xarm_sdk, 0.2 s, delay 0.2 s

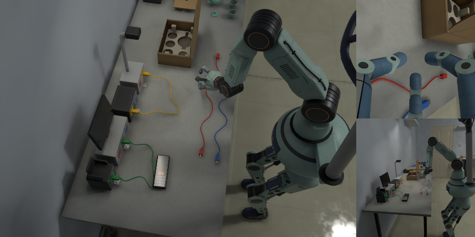R 410 -272 96, 47 -65 -60, -53 -75 40, 30, tips 0 -22 146, 20 11 146, -20 11 147. Base. Camera 446 743 1338, 4 -53 -85, -100 -9 1
arm.set_servo_cartesian([409.8, -272.3, 96.2, 146.4, -44.2, -10.7])
arm.set_gripper_position(177)
arm.move_thumb(0.0, -22.4, 146.2)
arm.move_index(20.0, 11.5, 146.4)
arm.move_middle(-19.9, 11.4, 146.5)
base.move(0.0, 0.0, 0.0)

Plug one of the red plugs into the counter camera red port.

arm.set_servo_cartesian([348.7, -347.5, 82.8, 149.1, -41.6, -37.4])
arm.move_index(20.6, 11.9, 145.9)
arm.move_middle(-20.4, 11.6, 146.8)
